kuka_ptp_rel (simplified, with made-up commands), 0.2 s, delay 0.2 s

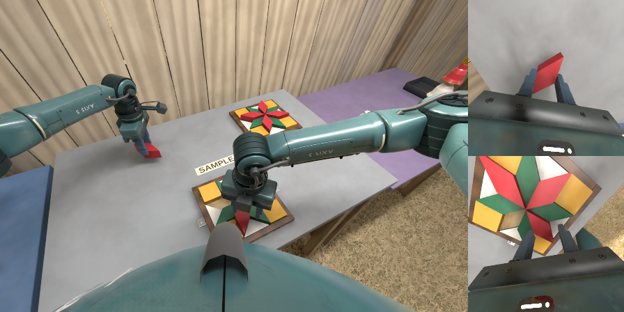R joints 81 24 -102 114 -105 80 -67, 348 -43 72, 1 -1 -100, -35 -94 1, 47. L joints 75 33 -84 60 -100 81 -61, 587 269 65, 1 0 -100, -100 -4 -1, 37. Torso joints 436. Base. Head -2 48. Camera 108 -2 542, 67 -2 -74, -3 -100 0

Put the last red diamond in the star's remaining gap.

R: PTP_REL {A1 0.74, A2 11.19, A3 -0.84, A4 6.13, A5 -0.57, A6 -0.65, A7 -5.05}
L: PTP_REL {A1 -0.41, A2 0.39, A3 -0.11, A4 10.56, A5 -1.14, A6 1.27, A7 14.06}
L: GRIP(27.1)
